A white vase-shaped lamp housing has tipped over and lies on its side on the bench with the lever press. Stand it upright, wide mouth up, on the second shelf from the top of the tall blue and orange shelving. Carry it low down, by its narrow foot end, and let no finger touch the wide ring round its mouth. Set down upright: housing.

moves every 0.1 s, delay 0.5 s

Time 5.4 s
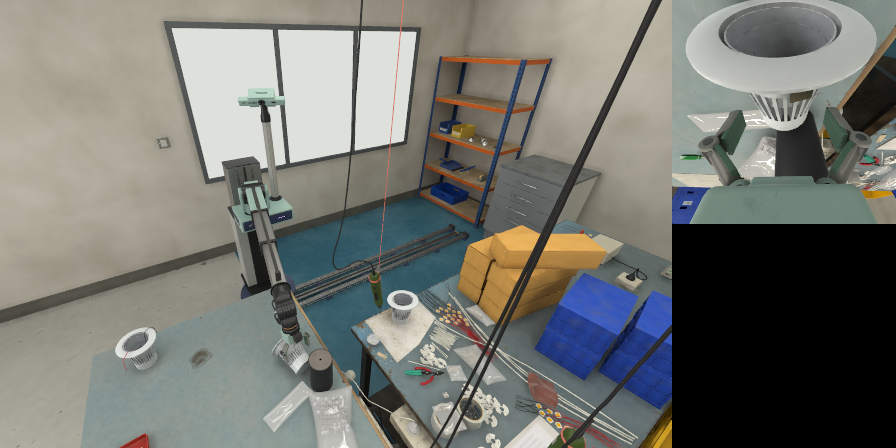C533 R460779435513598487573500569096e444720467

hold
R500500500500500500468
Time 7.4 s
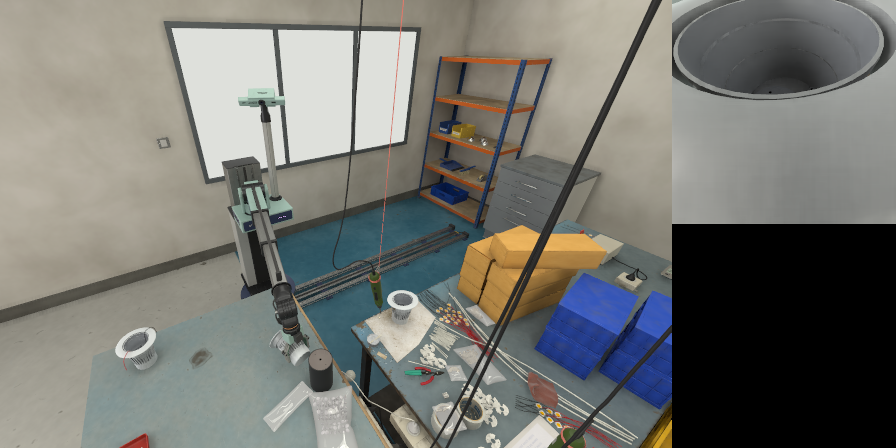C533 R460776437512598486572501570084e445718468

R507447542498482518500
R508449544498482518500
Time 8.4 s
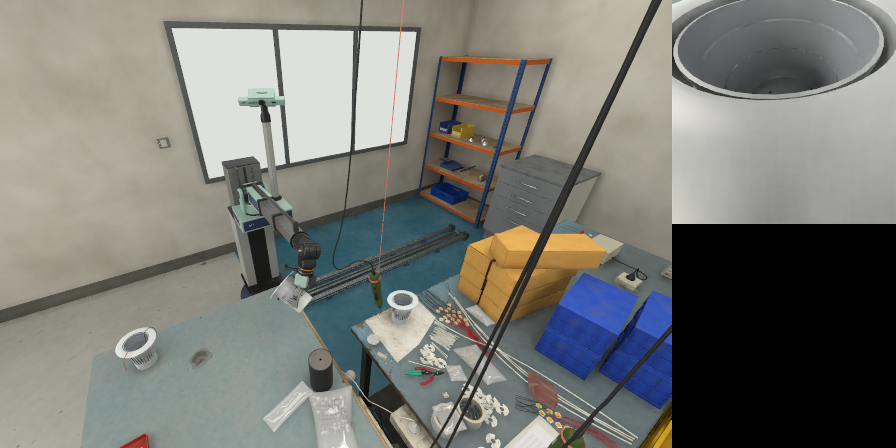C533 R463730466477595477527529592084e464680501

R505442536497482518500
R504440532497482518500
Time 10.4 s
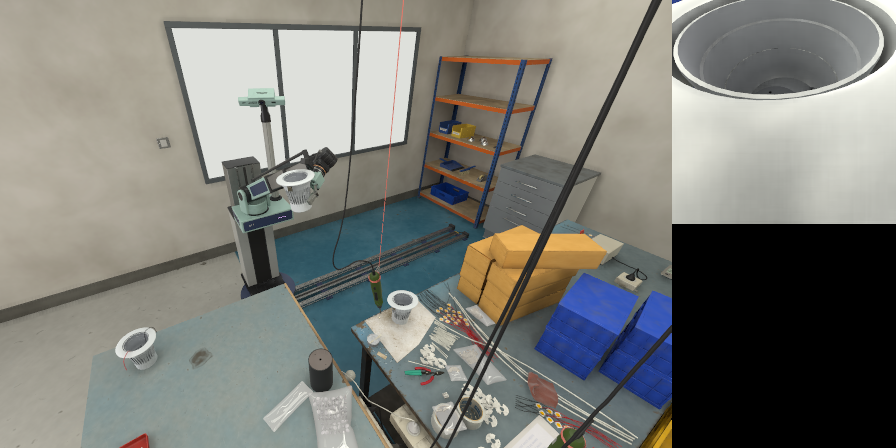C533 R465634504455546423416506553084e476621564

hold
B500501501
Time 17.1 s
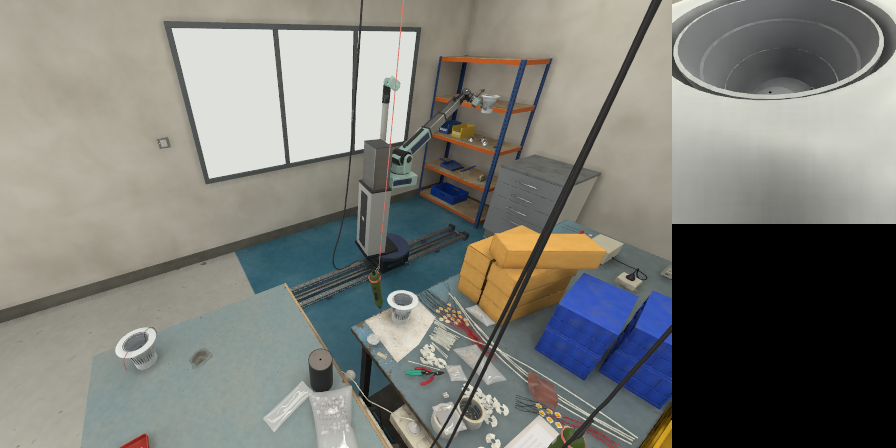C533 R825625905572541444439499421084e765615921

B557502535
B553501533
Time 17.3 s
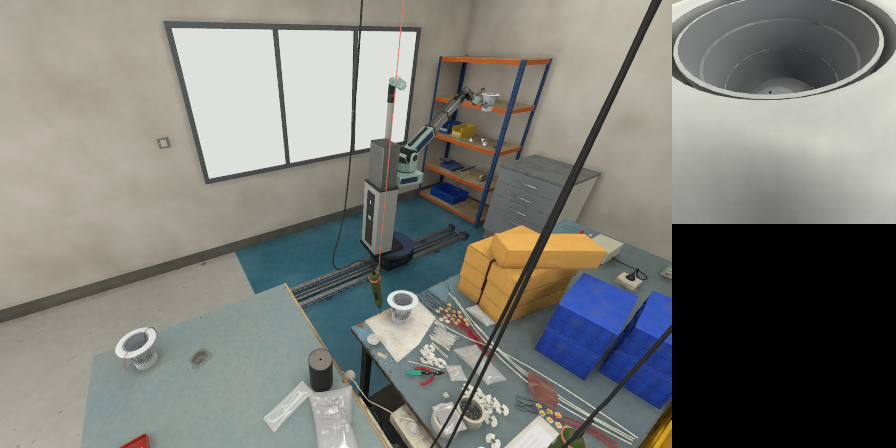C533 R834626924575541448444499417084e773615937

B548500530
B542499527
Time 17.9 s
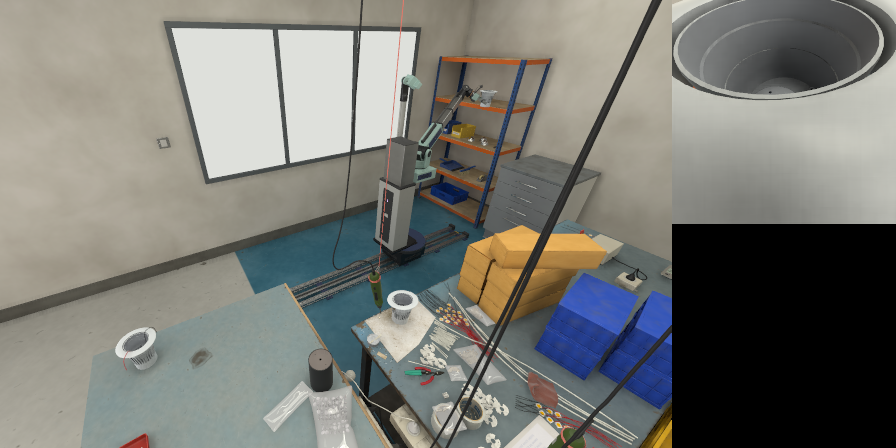C533 R852626973583541461458499409084e789615977

B516498511
B510498507
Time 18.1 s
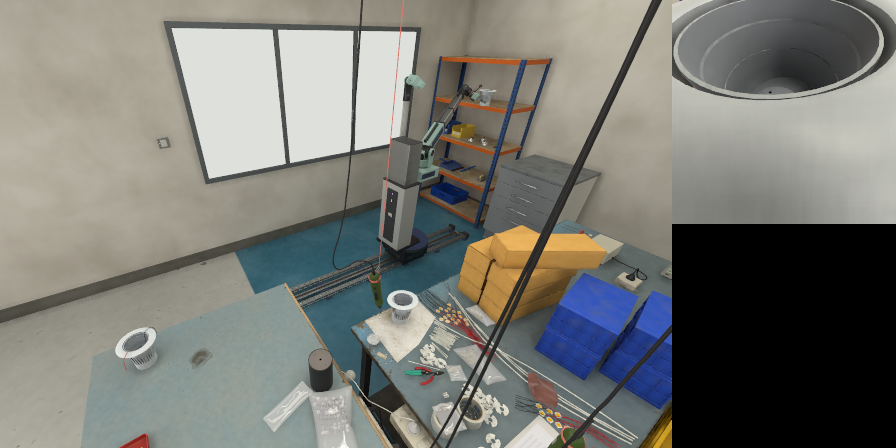C533 R855626984584541464461499408084e792615987

B505499503
hold
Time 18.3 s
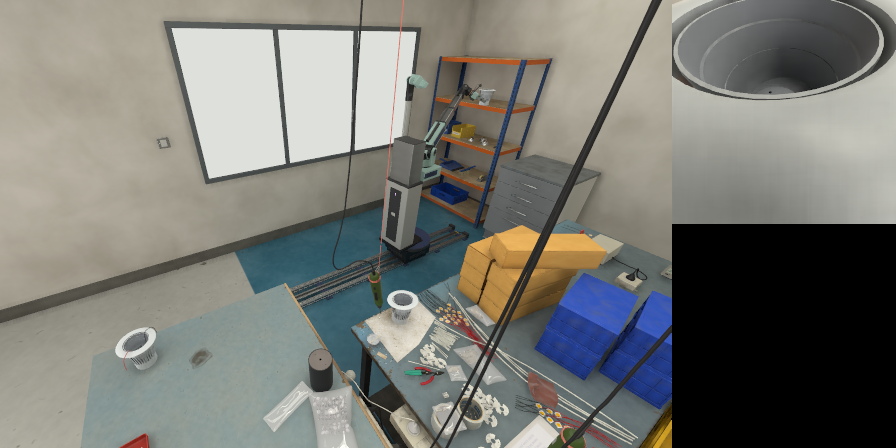C533 R858626993585541467464499407084e795615994

hold
hold
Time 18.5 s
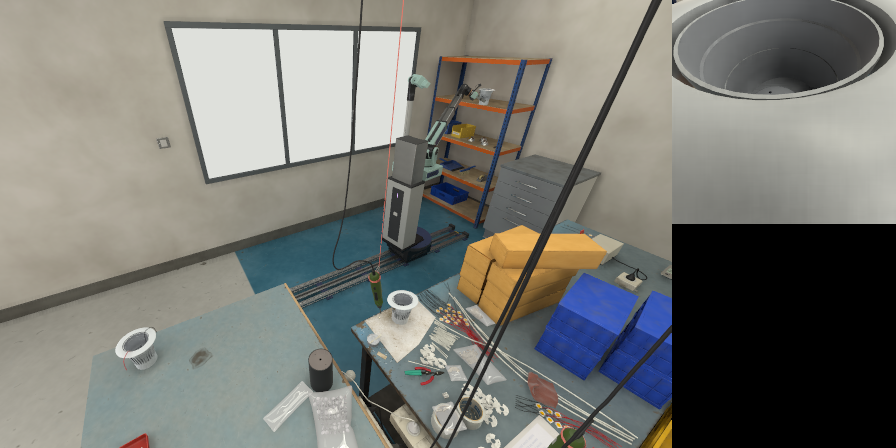C533 R859626998586541469466499406084e796615999

hold
hold
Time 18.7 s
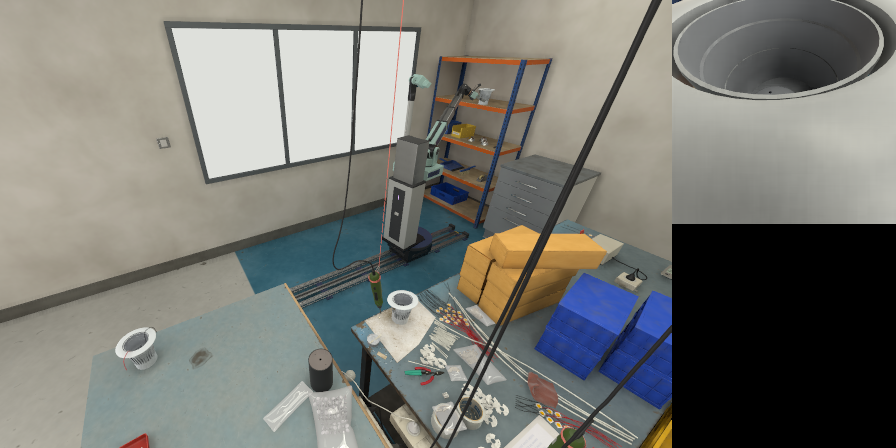C533 R860626999586541469467499406084e797615999

R510499510500499500500
R522500522500498500500
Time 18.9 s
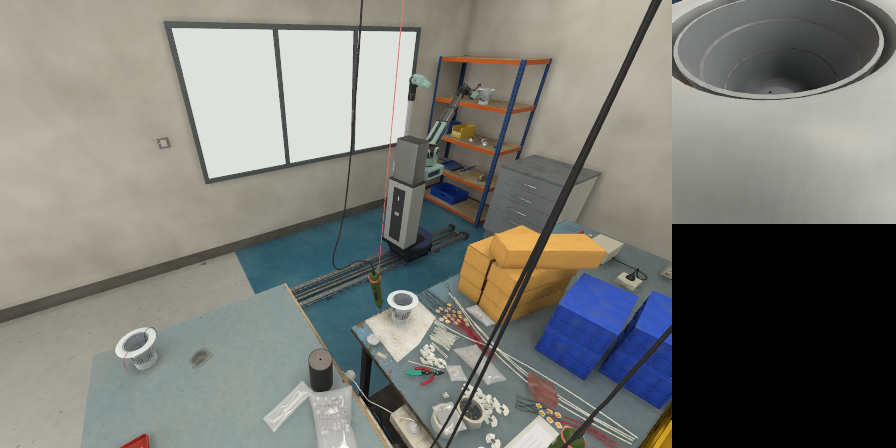C533 R859625999586541470467500406084e797615999

R536501537500494500500
R546502547500490500500
R551501552500485500500
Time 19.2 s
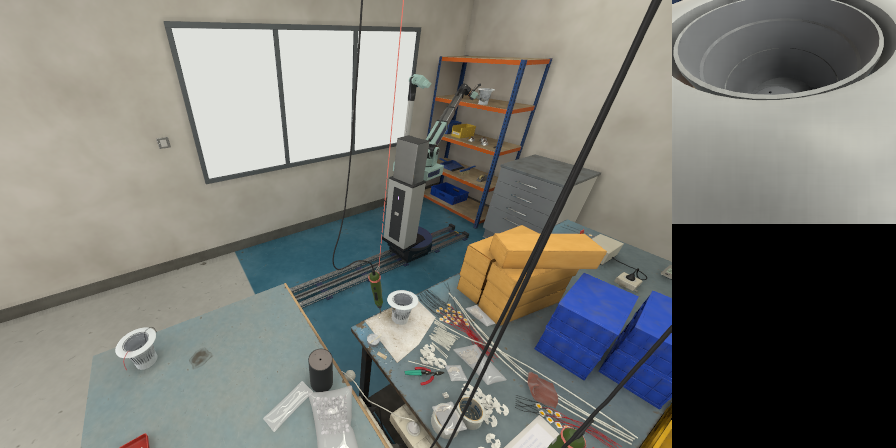C533 R859625999586541470467500406084e797615999

R554501554500482500500
R554501555500478499500
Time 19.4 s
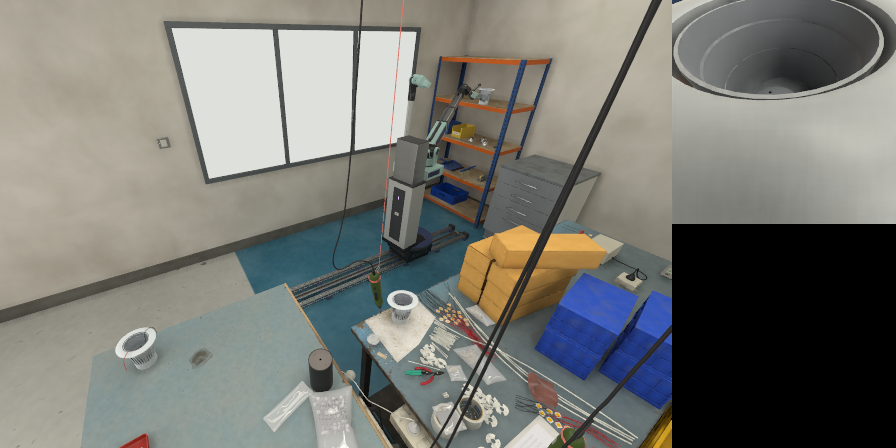C533 R861625999586541470467500406084e798615999

R554501556501476499500
R554502556501475499500
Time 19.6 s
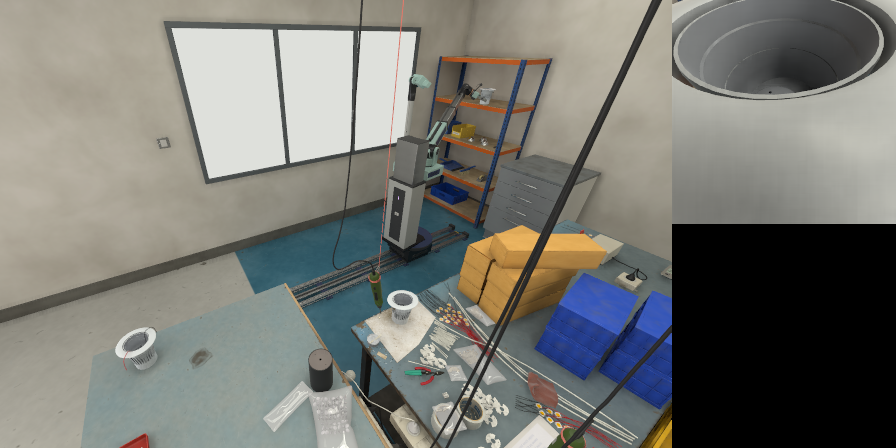C533 R867626999587541472470499405084e802615999

R554501556501476500500
R553501556501477500500
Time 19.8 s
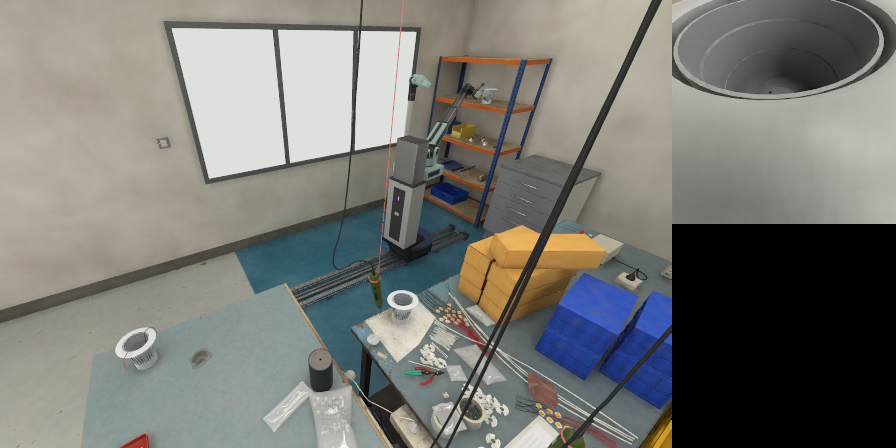C533 R873626999588541477475499403084e809615999

R553501556500480500500
R553502555500483499500
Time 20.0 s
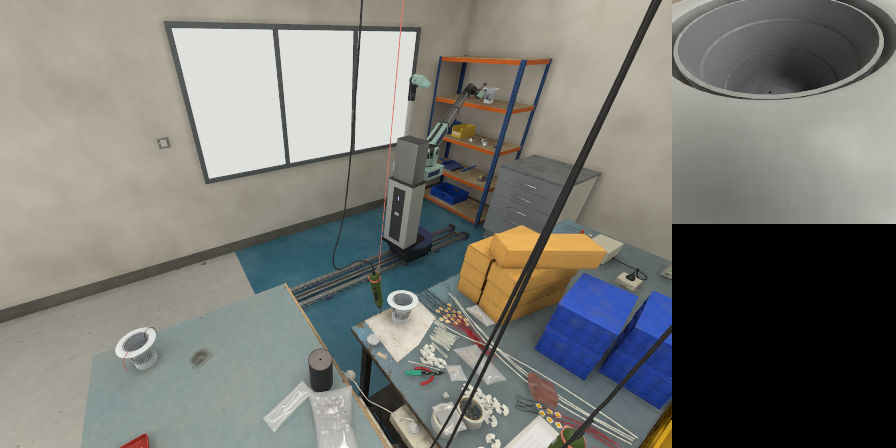C533 R884627999591541490489499401084e816615999

R553504554500487499500
R549511549
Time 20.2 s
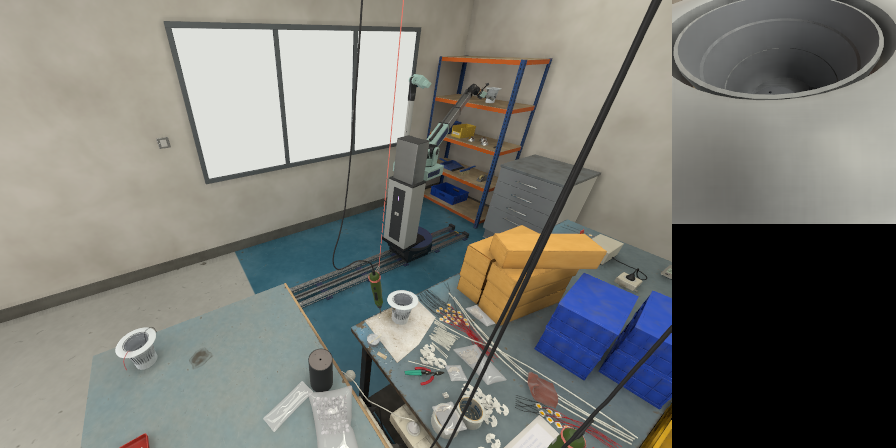C533 R893627999591541502503500400084e824615999

R542518542
R529522530
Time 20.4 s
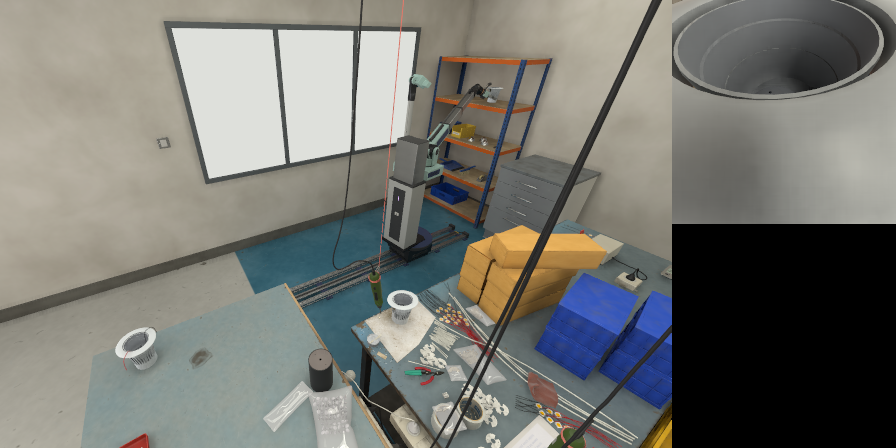C533 R901628999590542513515500401084e832615999

R516521517
R507515507
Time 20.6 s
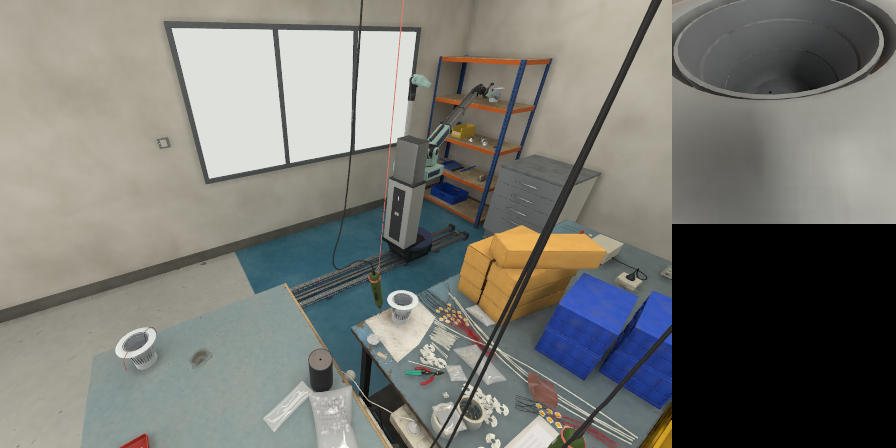C533 R910628999588541521524499403084e841615999

hold
hold
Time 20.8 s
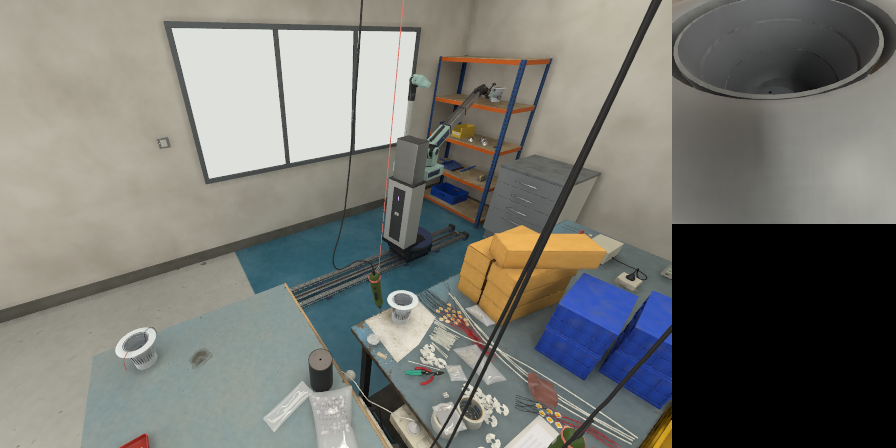C533 R918630999588541525528499404084e850616999

hold
hold
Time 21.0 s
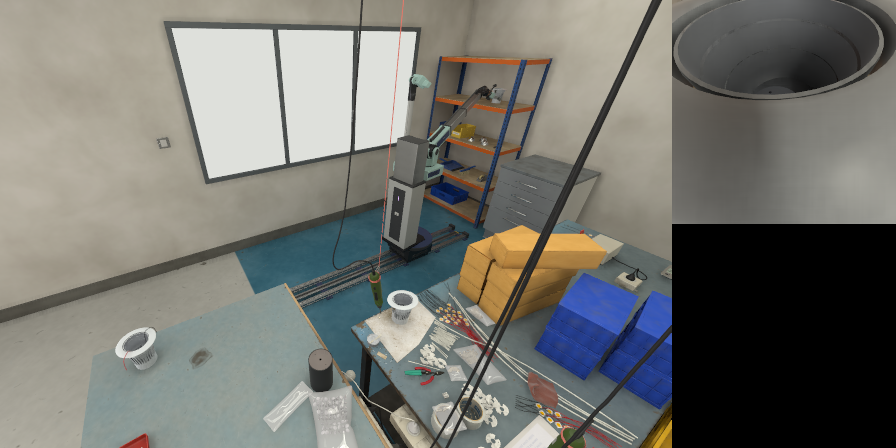C533 R923634999587541526528499404084e856619999

hold
hold
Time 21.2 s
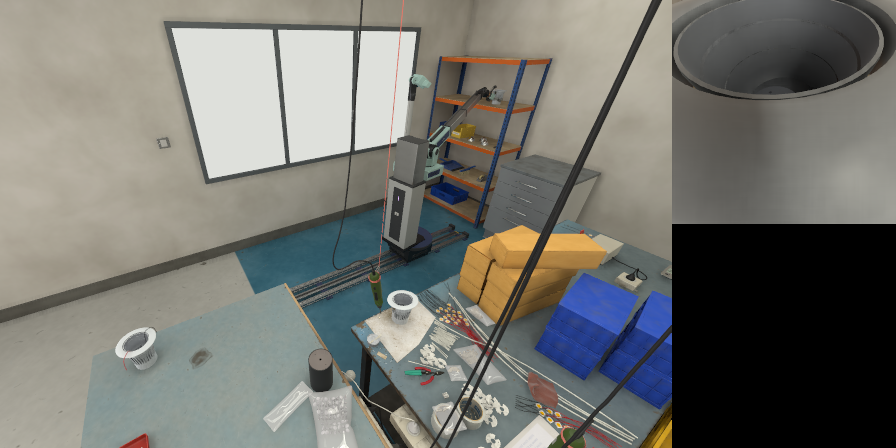C533 R924637999588541526528500404084e858622999

R499498499
R498498499
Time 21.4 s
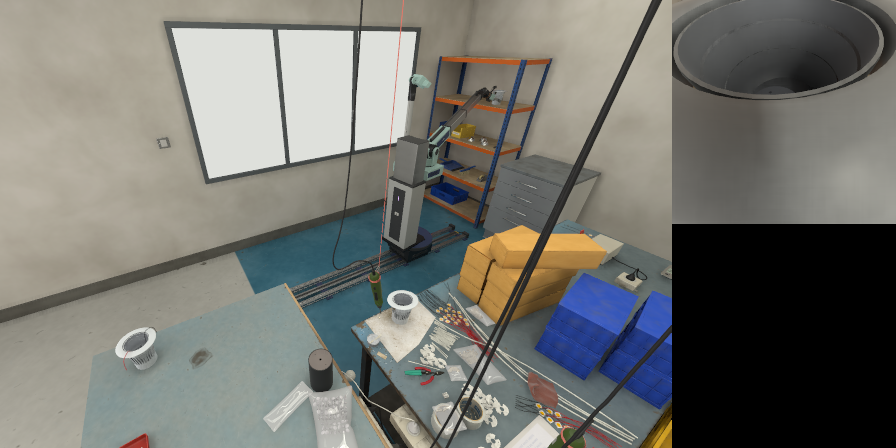C533 R924637999588541526528500404084e858623999

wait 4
R499499500
R499502500
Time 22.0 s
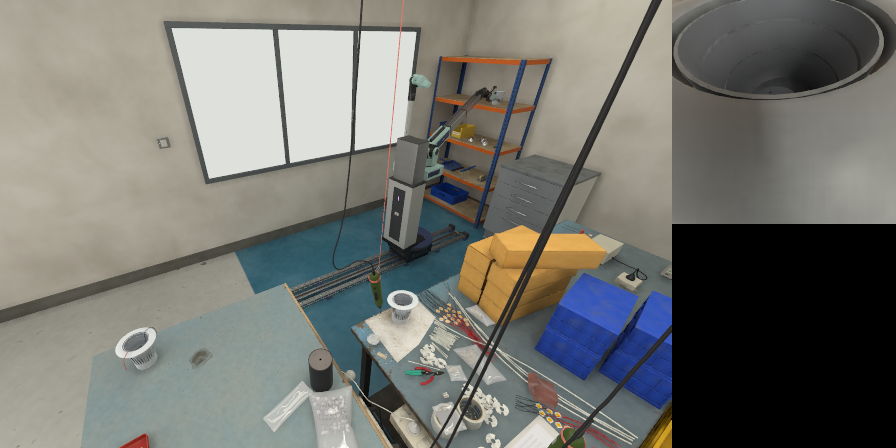C533 R924637999587541526528500404084e858623999

R499504500
R500505499
R500505499
R500505499
R499506499
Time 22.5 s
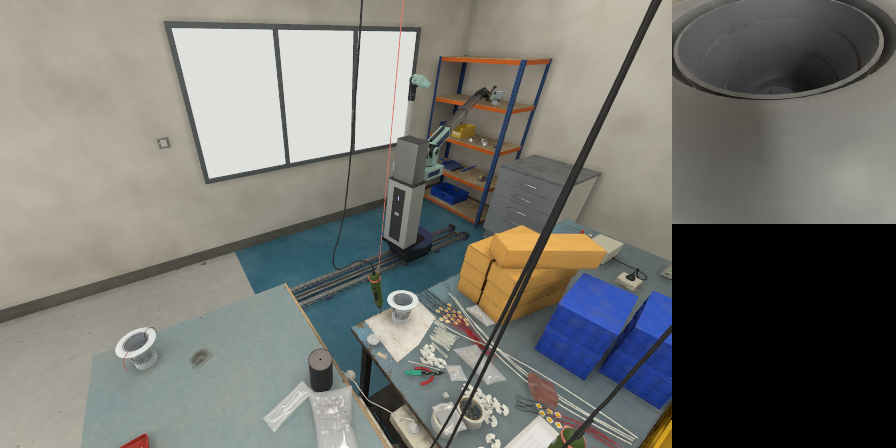C533 R924637999587541526528500404084e858623999

R500499500
hold
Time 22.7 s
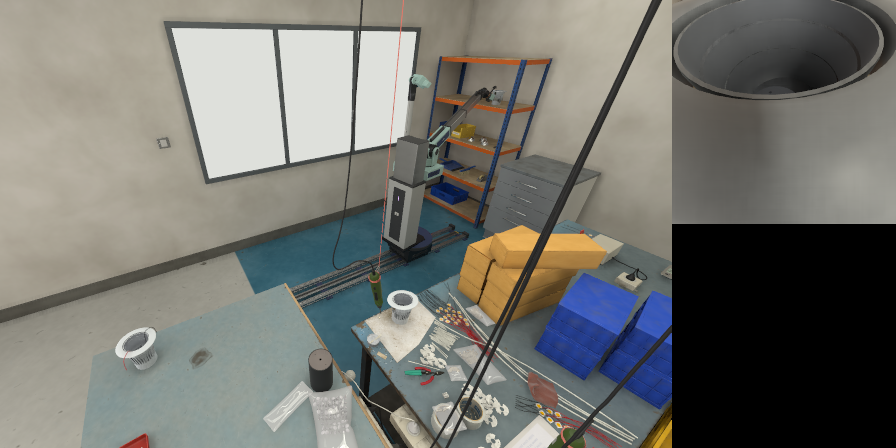C533 R924638999587541526528500404084e858624999

R500499500
hold
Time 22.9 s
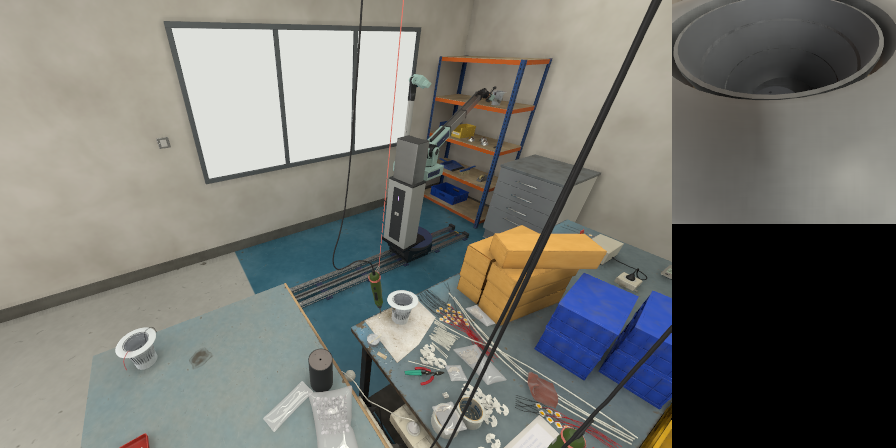C533 R924639999588541526529500404084e858624999

hold
hold
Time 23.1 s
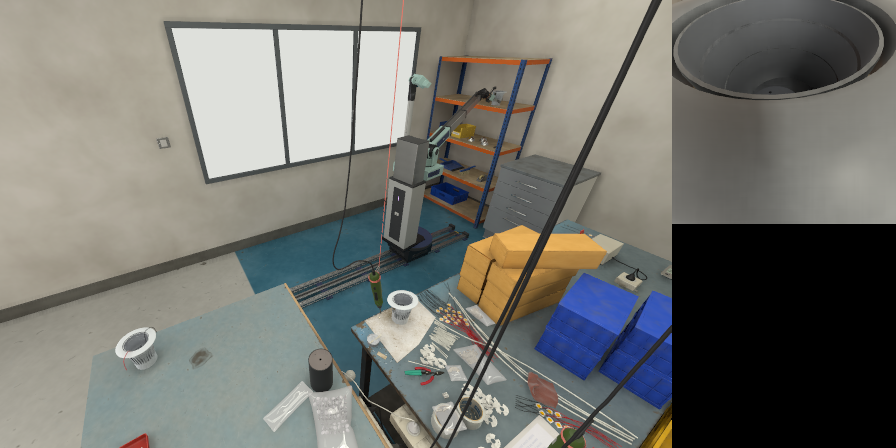C533 R924639999588541526529500404084e858625999

R500500500500500500512
hold
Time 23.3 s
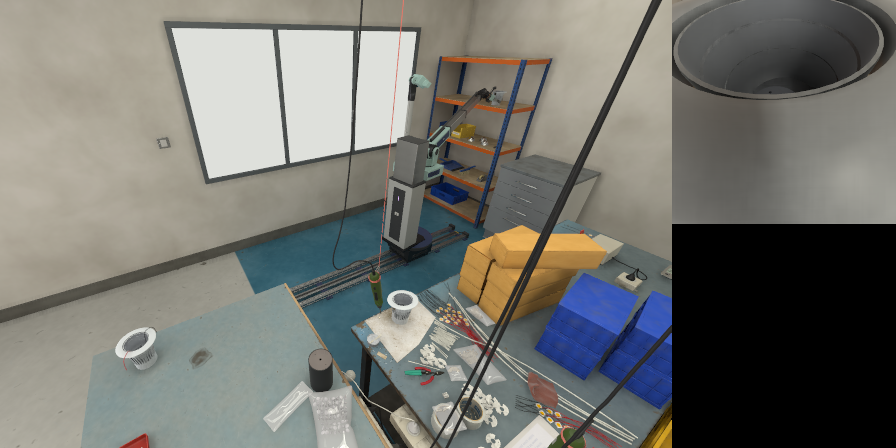C533 R924639999588541526529500404084e858625999

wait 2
R498500499
R491496497
R481491494
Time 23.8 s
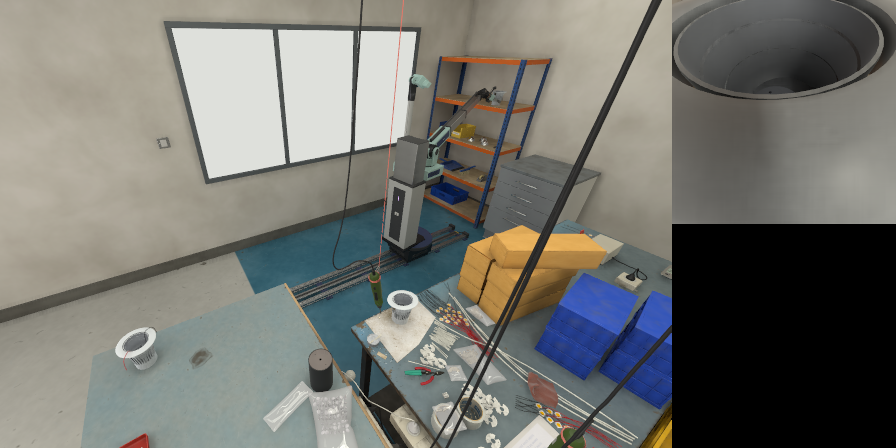C533 R924639999588541526529500404084e858625999

R467485490
R455481486
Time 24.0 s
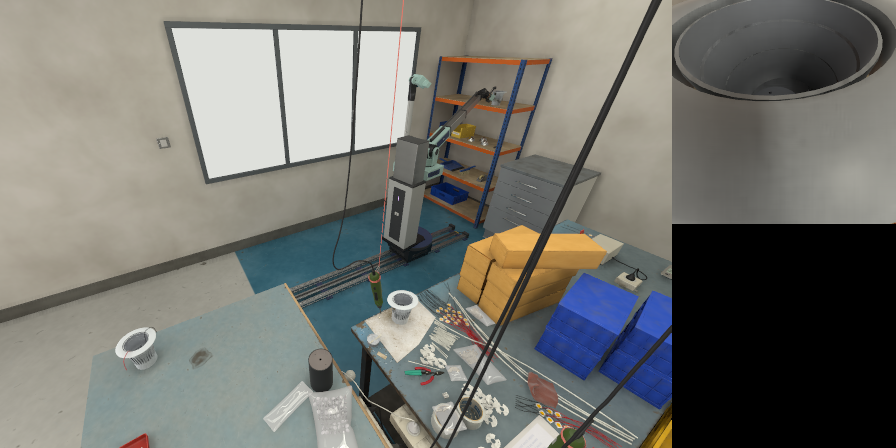C533 R924639999588541526529500404096e858625999

R446480483
R440481481
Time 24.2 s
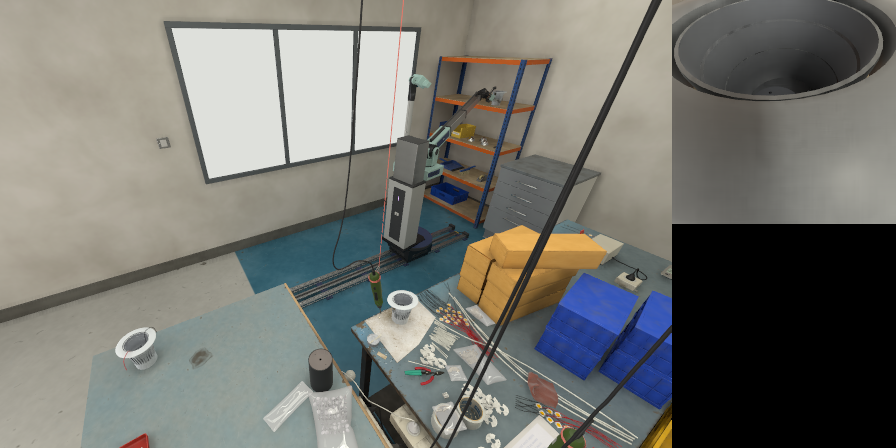C533 R924639999588541526529500404096e857625999

R436487480
R436491481
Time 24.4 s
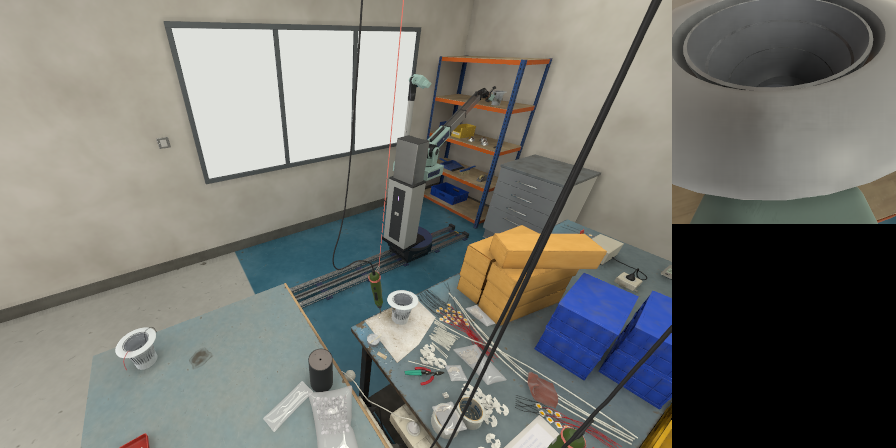C533 R922638999588541526529500404096e855624999

R441495481
R450498485
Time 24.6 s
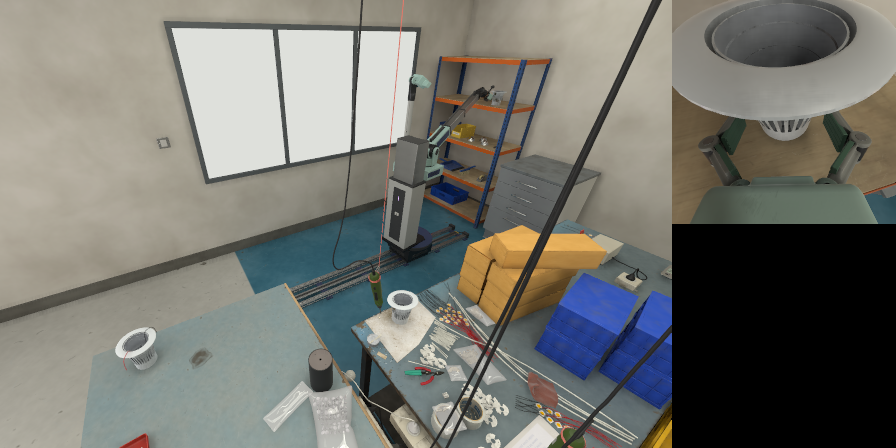C533 R916635999588541526529500404096e849622999

R467500490
R483500495
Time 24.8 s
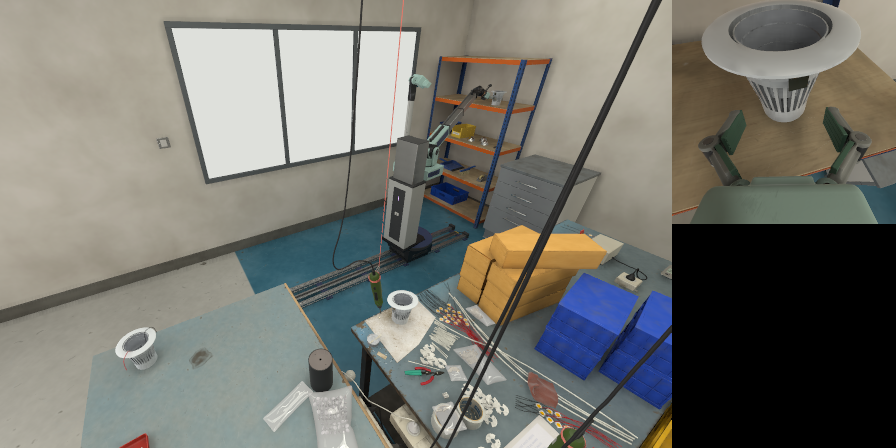C533 R906632999588541526529500404096e841619999

hold
hold
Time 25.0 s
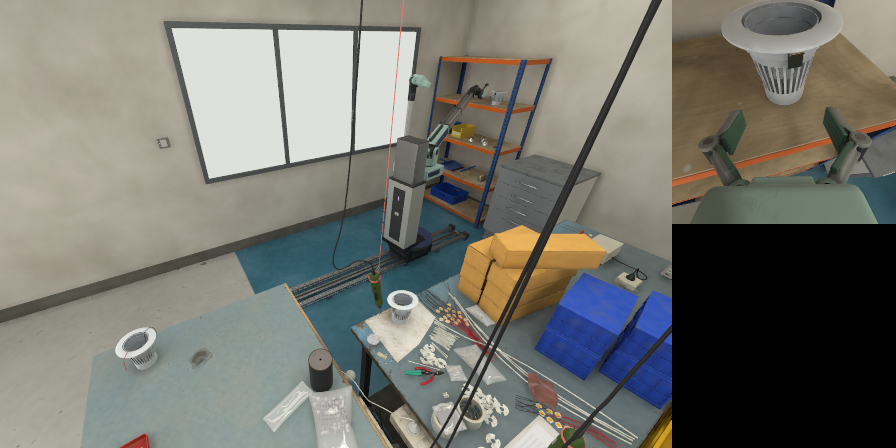C533 R896630999588541526529500404096e831618999

hold
hold
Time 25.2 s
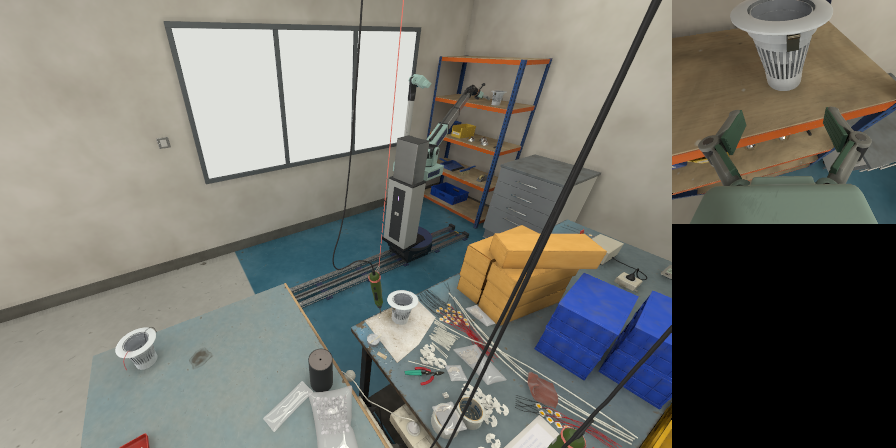C533 R887630999588541526529500404096e823618999

hold
R501501500
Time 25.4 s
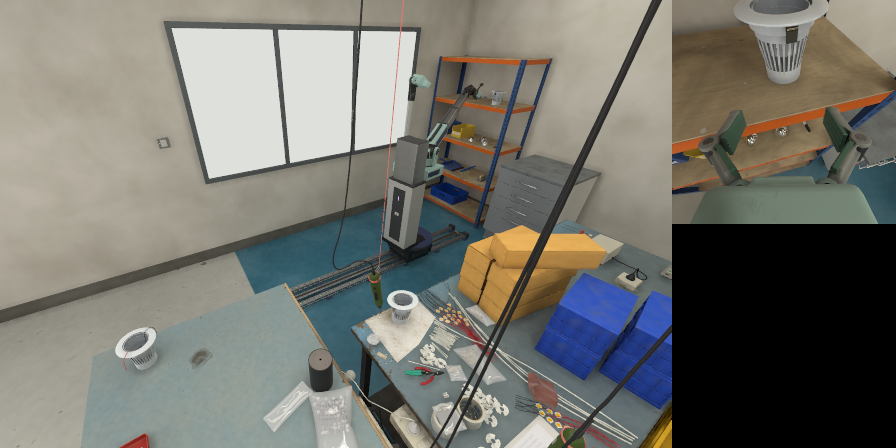C533 R883629999588540526529500404096e819618999

hold
hold
hold
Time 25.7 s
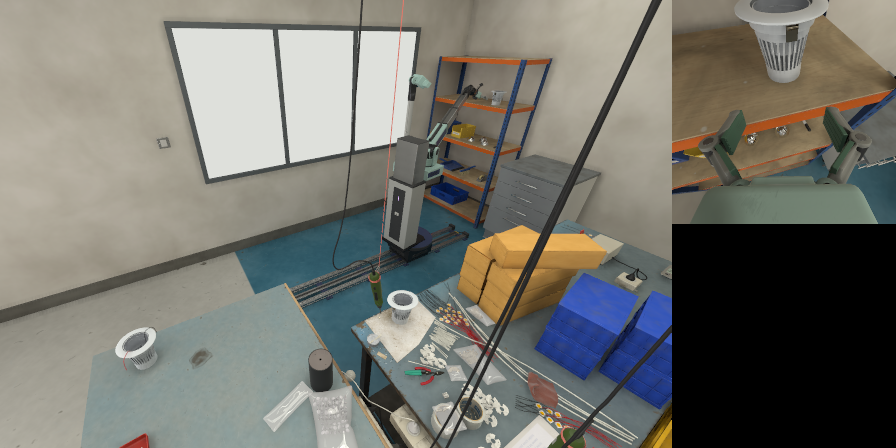C533 R883629999588541526528500404096e819618999

hold
hold
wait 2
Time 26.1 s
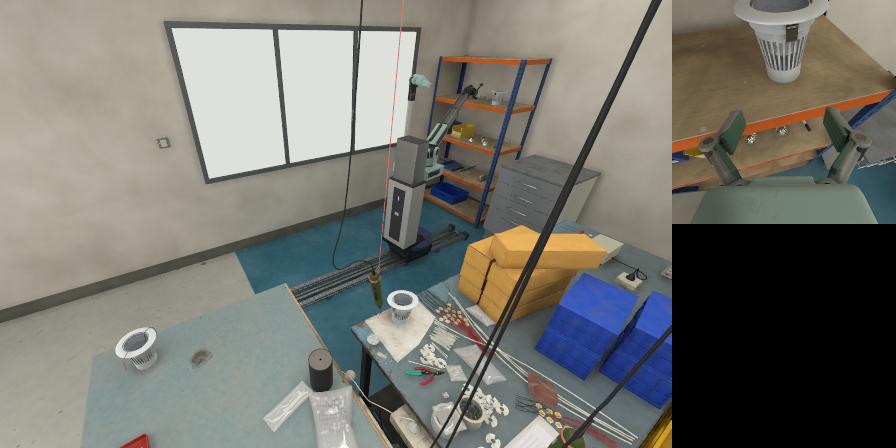C533 R883630999588541526528500404096e819618999

hold
hold
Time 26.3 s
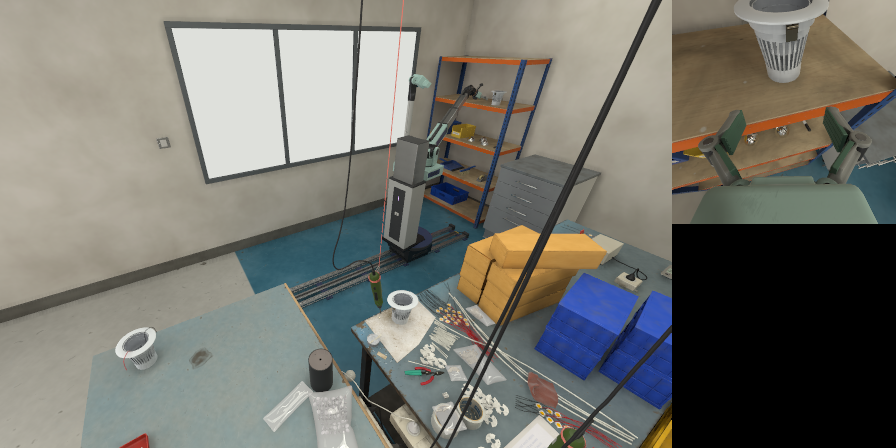C533 R883630999588541526529500404096e819618999

hold
hold
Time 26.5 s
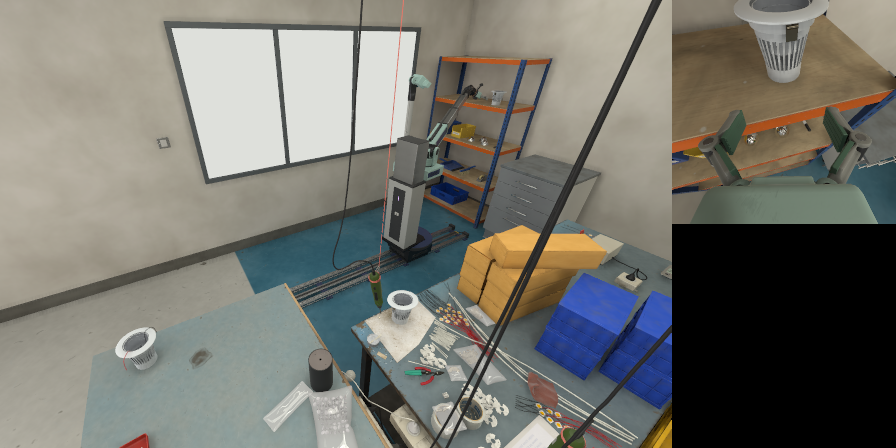C533 R883630999588541526529500404096e819618999

hold
hold
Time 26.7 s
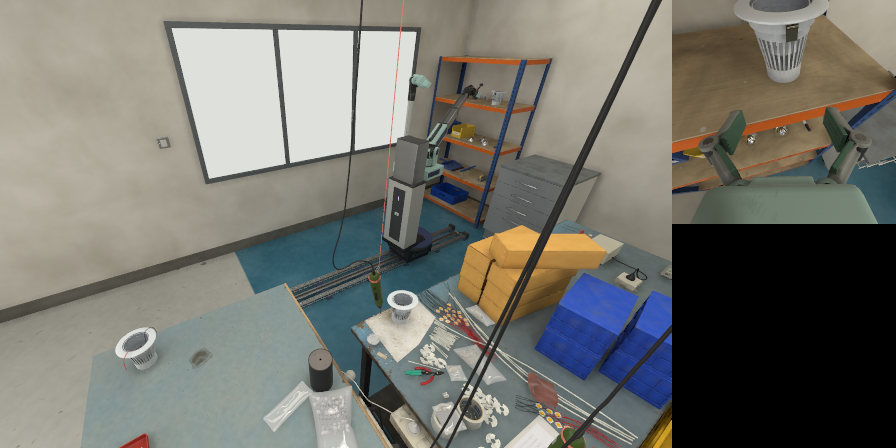C533 R883630999588541526529500404096e819618999

done
